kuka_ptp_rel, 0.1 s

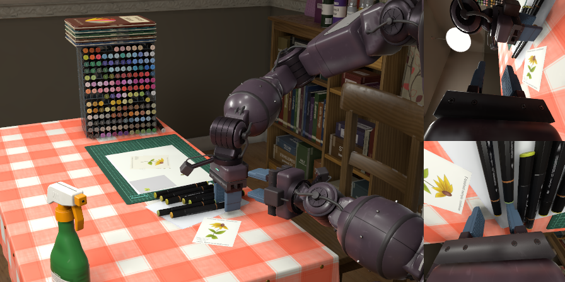R joints 14 66 -28 110 -121 77 -145, 452 -411 21, 0 1 -100, -2 -100 -1, 45. L joints 44 9 -66 92 -7 -11 128, 462 -257 131, 31 -95 -7, 2 8 -100, 34. Torso joints 220. Camera 1038 695 622, -41 -85 -34, -90 44 1

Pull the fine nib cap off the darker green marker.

R: PTP_REL {A1 1.36, A2 -0.66, A3 -0.44, A4 -1.52, A5 0.19, A6 0.30, A7 -0.66}
